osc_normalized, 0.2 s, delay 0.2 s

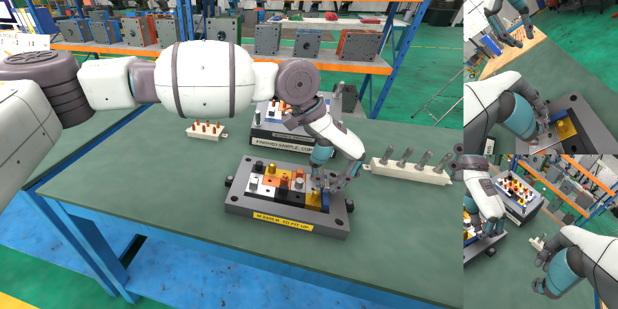R 623 -301 172, 0 0 -100, 98 18 0, 23, tips 21 36 153, 33 79 155, 9 80 155. L 669 -92 67, -3 -2 -100, -5 100 -2, 6, tips 22 -43 153, 34 -69 155, 9 -71 154. Base. Camera 260 25 426, 76 23 -61, 29 -96 0

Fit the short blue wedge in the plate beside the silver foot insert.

[0.000, 0.000, 0.000, 0.000, 0.000, 0.000, 0.61, 0.000, 0.000, 0.000, 0.000, 0.000, 0.000, 0.000, 0.000, 0.000, -0.006, -0.003, -0.014, 0.000, 0.000, 0.000, 1.00, 0.000, 0.000, 0.000, 0.000, 0.000, 0.000, 0.000, 0.000, 0.000, 0.000, 0.000, 0.000]
